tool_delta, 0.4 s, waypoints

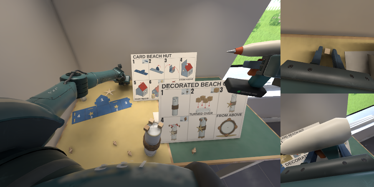R 362 172 307, 17 43 89, 98 0 -19, 55. L -121 548 702, 8 81 58, 99 0 -13, 30. Base. Camera 564, 0 69 73, 100 0 0

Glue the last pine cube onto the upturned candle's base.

R501500499500500500498 L499500499500500500482 B500500500
